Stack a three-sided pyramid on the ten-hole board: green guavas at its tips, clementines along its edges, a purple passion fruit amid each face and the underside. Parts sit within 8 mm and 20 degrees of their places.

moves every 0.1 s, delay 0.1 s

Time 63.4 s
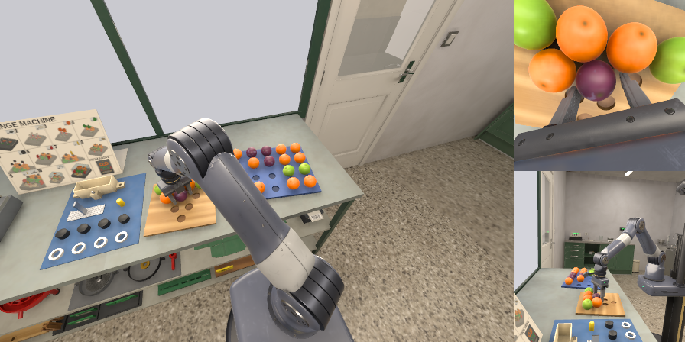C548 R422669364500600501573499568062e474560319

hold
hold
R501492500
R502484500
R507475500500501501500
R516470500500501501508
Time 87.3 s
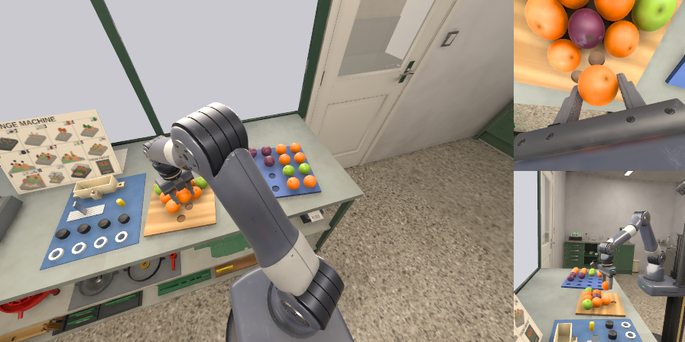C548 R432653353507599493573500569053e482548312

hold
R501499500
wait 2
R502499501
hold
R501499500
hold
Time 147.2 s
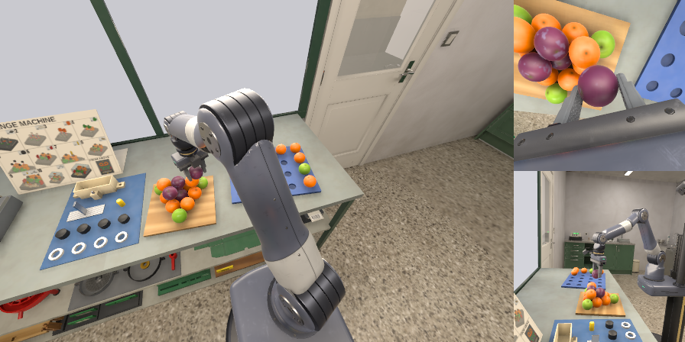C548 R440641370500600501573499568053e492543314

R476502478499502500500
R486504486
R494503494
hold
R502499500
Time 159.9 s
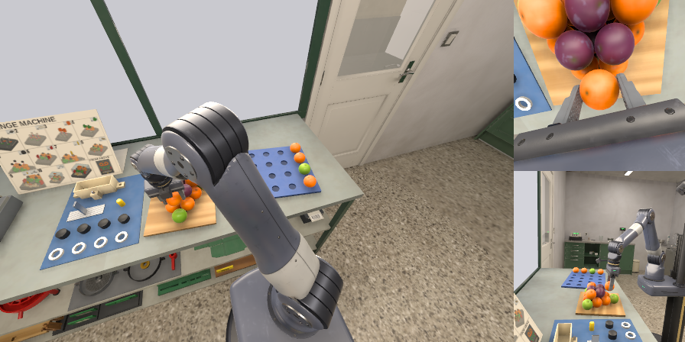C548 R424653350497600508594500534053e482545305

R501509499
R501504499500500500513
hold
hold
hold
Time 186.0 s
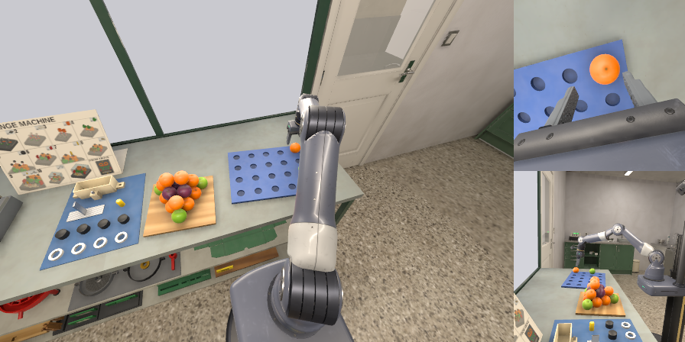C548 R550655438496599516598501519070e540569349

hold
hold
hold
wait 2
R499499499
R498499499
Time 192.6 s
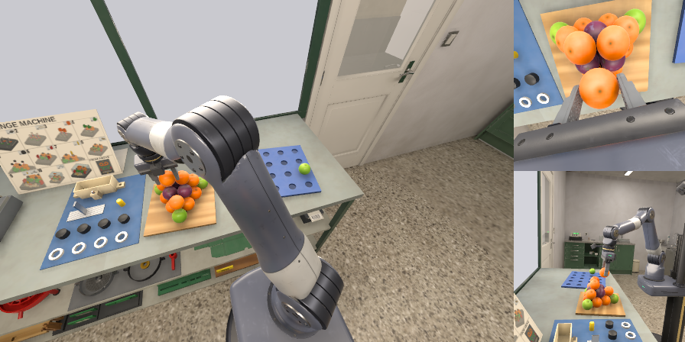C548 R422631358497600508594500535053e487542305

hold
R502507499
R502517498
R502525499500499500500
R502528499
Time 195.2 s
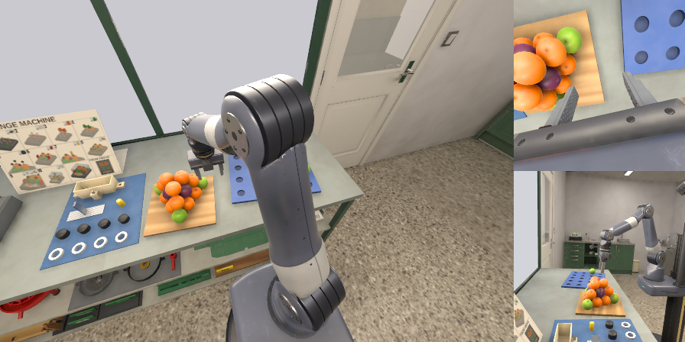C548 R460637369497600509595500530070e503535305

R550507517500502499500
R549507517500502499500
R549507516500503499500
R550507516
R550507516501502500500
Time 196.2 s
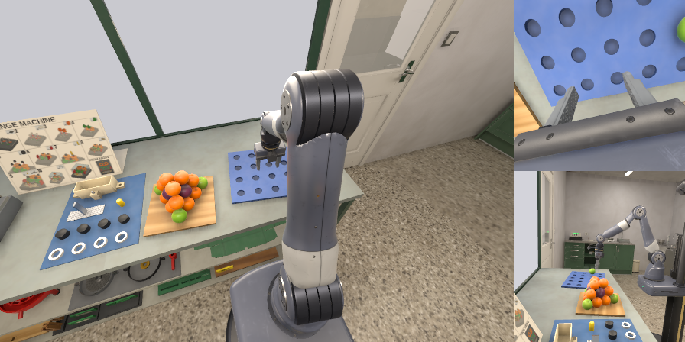C548 R514646387498600508598500522070e522536314

R550507517501503500500
R550507516500502499500
R550507516500502499500
R549508516500503499500
R546509515
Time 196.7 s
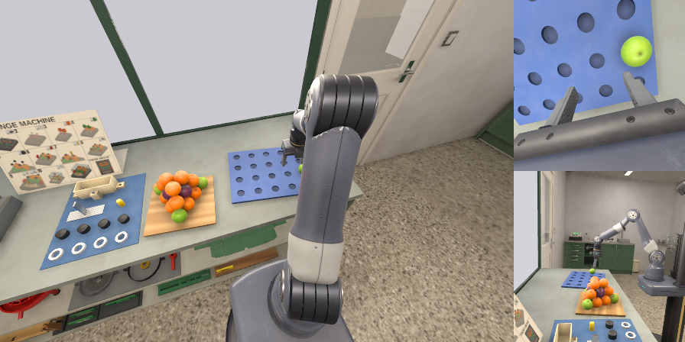C548 R542650396498600509599500517070e533540323

R542511514500502500500
R530510509501502500500
R516508505
R506504502
hold
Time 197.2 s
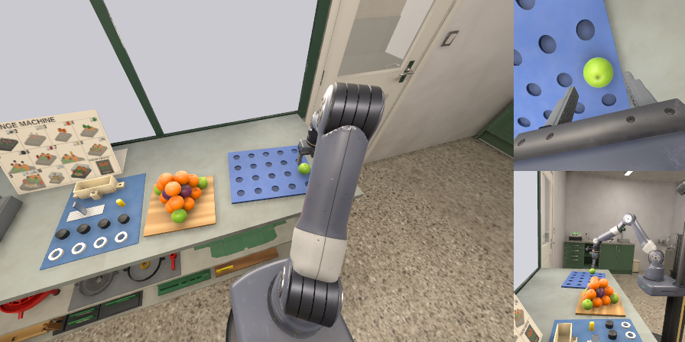C548 R558655402499600509599500514070e542547330

hold
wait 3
R499500498
hold
R499499499
hold
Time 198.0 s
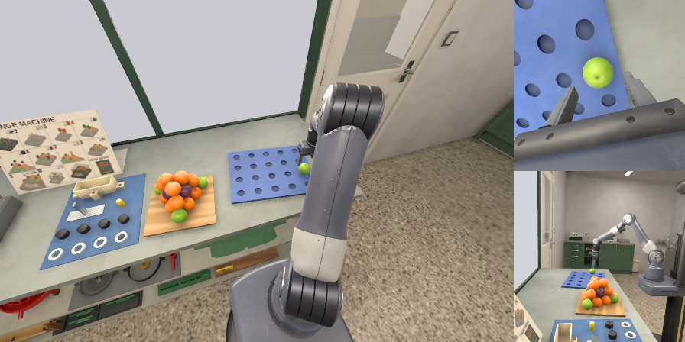C548 R558656402499600509599500514070e542547330

hold
R499508501499500500496
R498517502
R498525502
R499529502500501500496
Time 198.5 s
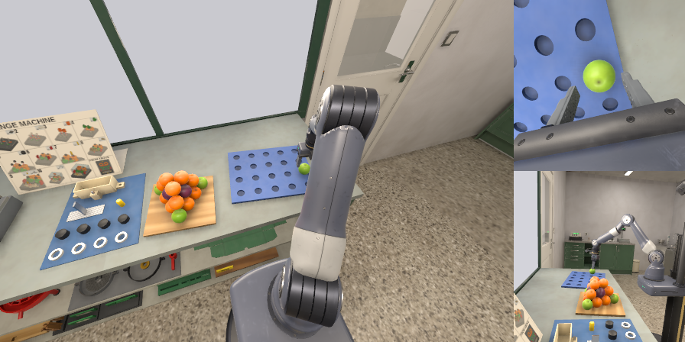C548 R557661403499600508599500514066e542549332

R500524501
R500514501500500500496
R500505500
R500501499500500500496
hold
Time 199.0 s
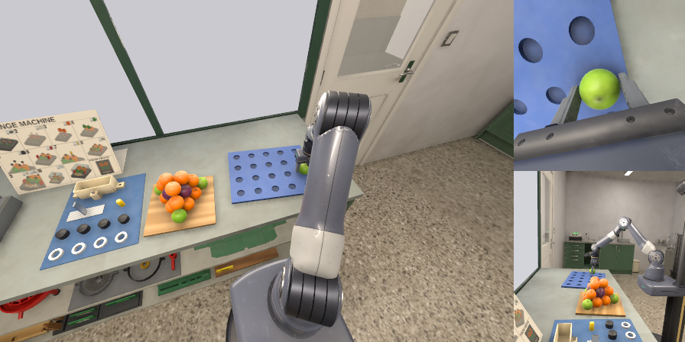C548 R557670403499600508599500514056e543554338

R500499499501500500496
hold
R500499499500500500496
hold
R500499500500500500506
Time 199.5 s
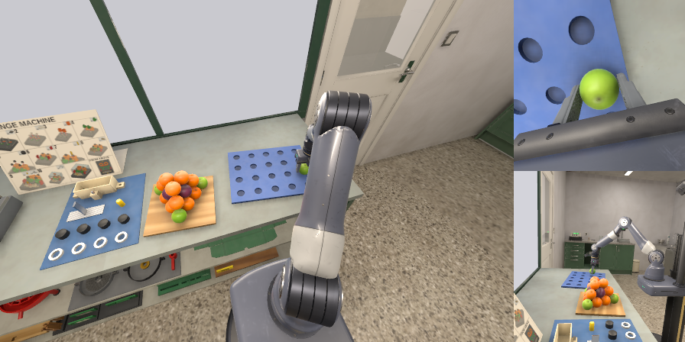C548 R557670403499600508599500514054e543554337

R500498500
R500491499
R500482499
R498468498
R494455498500499500500
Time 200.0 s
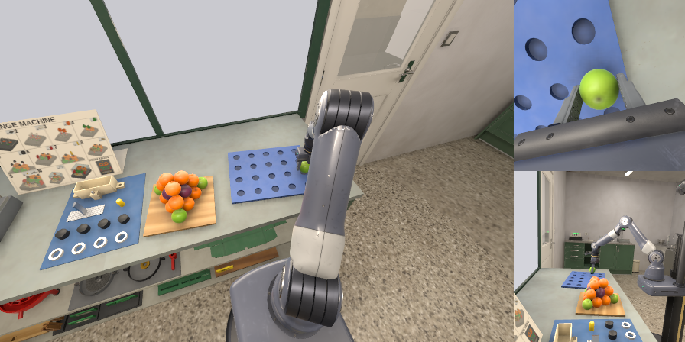C548 R557665403499600508599500514053e542552336

R485450495500498500506
R475453492500497500500
R464461489500496500500
R457471487500496500500
R452479486500496501500
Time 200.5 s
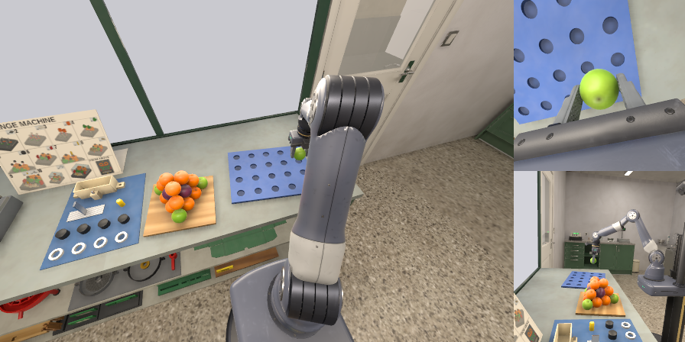C548 R543641400499600509598499519053e535541323

R449485485500495501500
R448489485499495500500
R447490485499495500500
R448491485500495501500
R448490485500495501500
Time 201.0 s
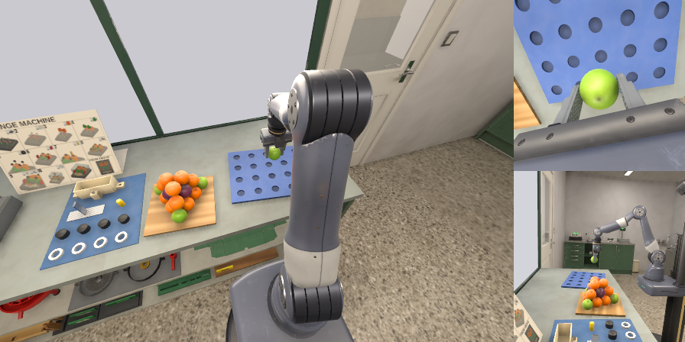C548 R512633391498600508596499528053e523534312

R448490485500495501500
R447490485500495501500
R448490485500495500500
R449490485500495500500
R448490485500495501500
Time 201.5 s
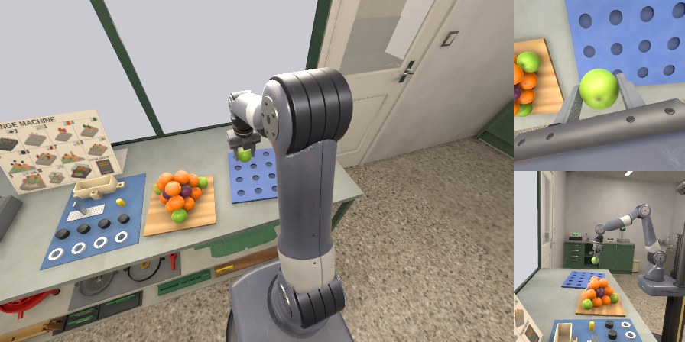C548 R486629384498600508593499536053e515533308

R448491485500495501500
R448491485500495501500
R448490485500495501500
R448489485500495501500
R449490485500495500500
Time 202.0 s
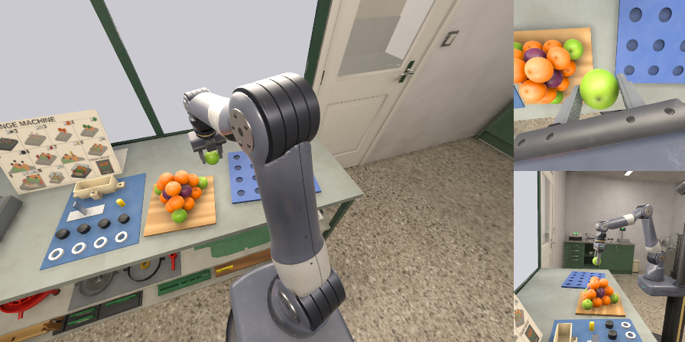C548 R456623376496600508589500545053e505535306

R449491485500495500500
R449491485500495501500
R450492486500495501500
R456495487500495501500
R468500490
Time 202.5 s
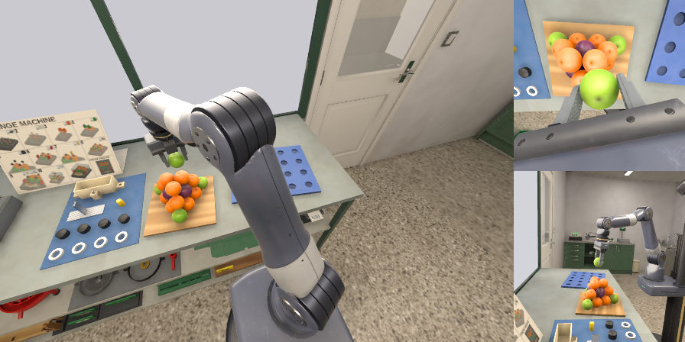C548 R428619368496600508584499553053e492540307

R481503494499498501500
R493502497
hold
R501498500501500500500
hold
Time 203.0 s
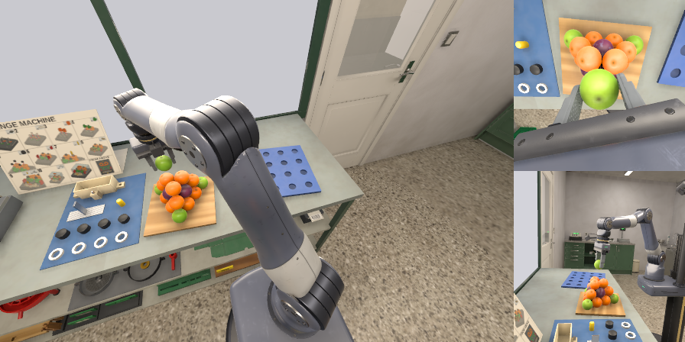C548 R420620366495600507583500556053e486543308

hold
R502499499
hold
R502503500
R503512500
R503521500
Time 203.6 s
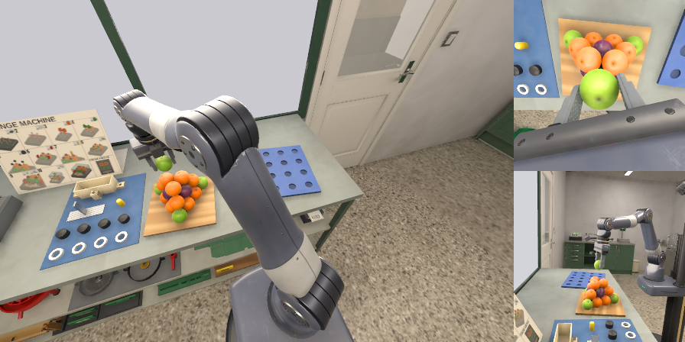C548 R420622366495600508583500556053e486544308

R502527500
R502525500
R502519500
R501511500
R501506499
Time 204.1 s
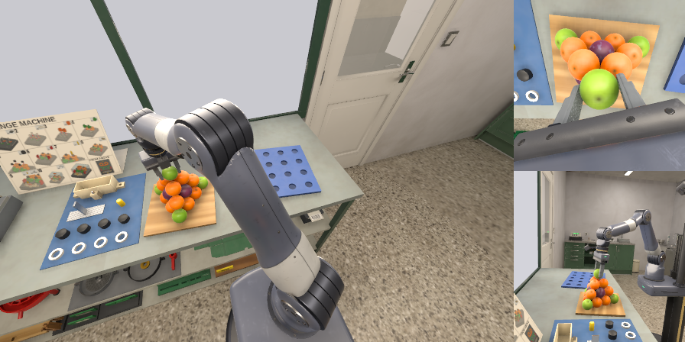C548 R421634366495600507583500556053e484546310

R501502499500500500513
hold
hold
hold
hold
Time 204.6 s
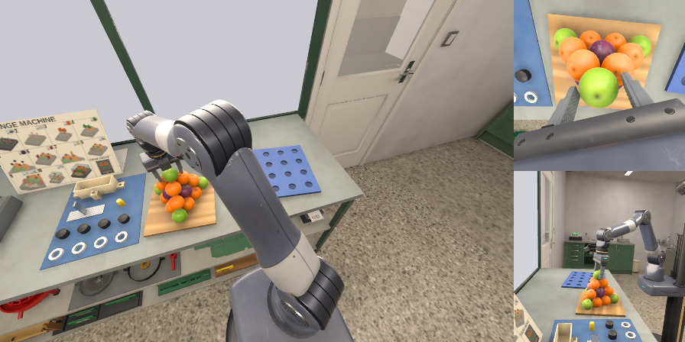C548 R421636366495600507583500556066e484546310

hold
hold
R502499500
R503499500
R503499500
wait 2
R502494499
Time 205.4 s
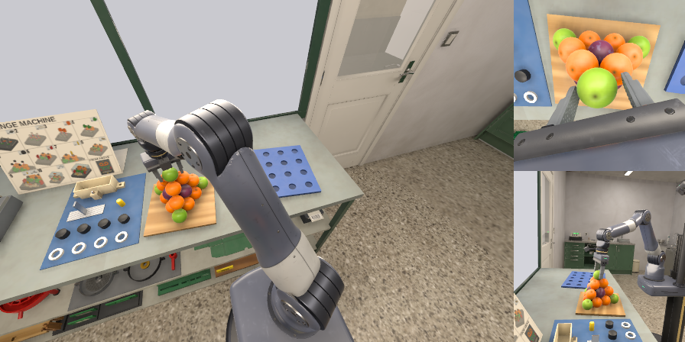C548 R421635366495600507583500556066e484546310

R503487498
R506476498
R512468498500500500504
R524467499
R536474500
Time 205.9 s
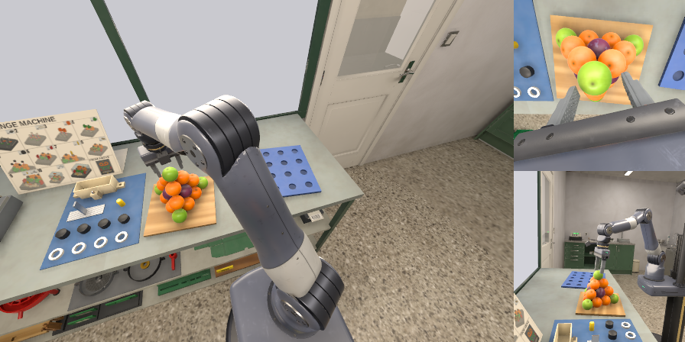C548 R424626366495600507583500556070e488543308

R544482501
R546489502
R543494502
R540496502
R529497502
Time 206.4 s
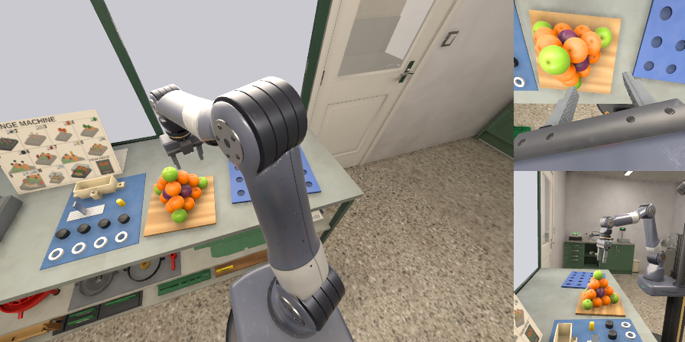C548 R445618367495600507583500556070e502534302

R518498501
R508500500
hold
hold
hold
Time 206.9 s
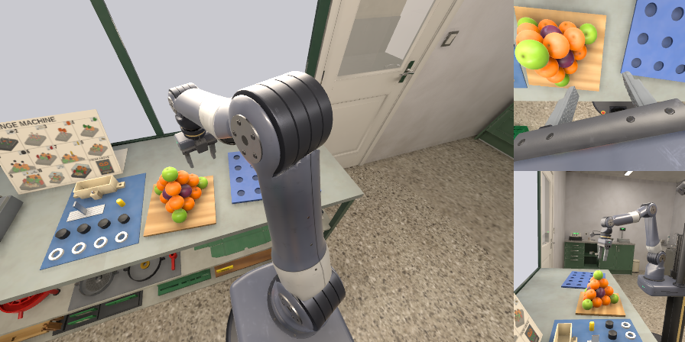C548 R454617367495600507583500556070e507532300

hold
hold
hold
hold
hold
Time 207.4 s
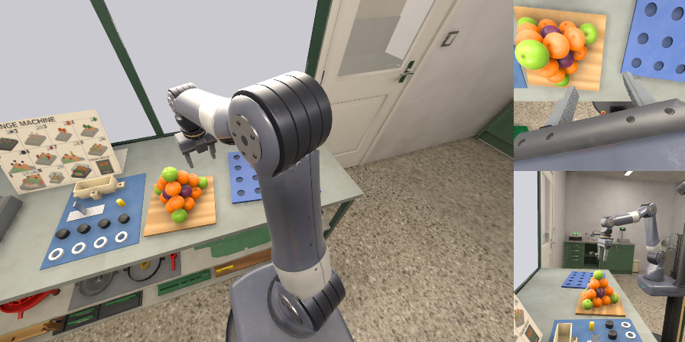C548 R454617367495600507583500556070e507532300

hold
hold
hold
hold
hold
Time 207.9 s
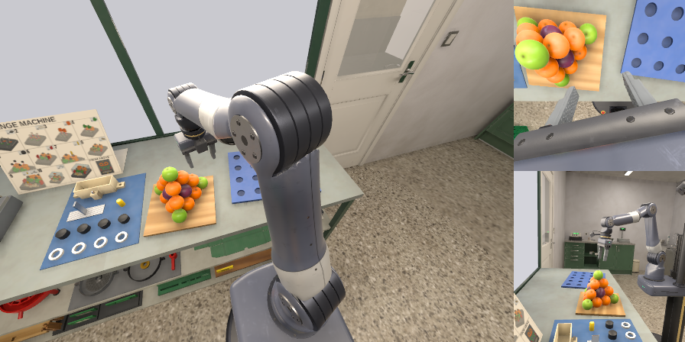C548 R454617367495600507583500556070e507532300

done
